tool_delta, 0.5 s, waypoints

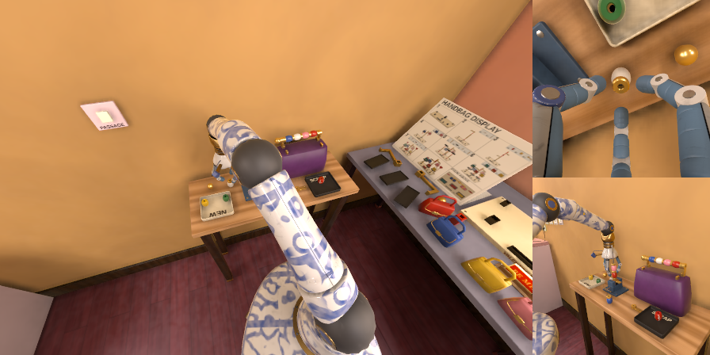R -157 616 538, -1 100 1, -74 -1 67, 38, tips 0 -27 147, 23 13 147, -24 14 146. Camera 675, 0 76 66, 100 0 0

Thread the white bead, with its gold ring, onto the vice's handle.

R501500538500500500501t500502500i499499500m501500500
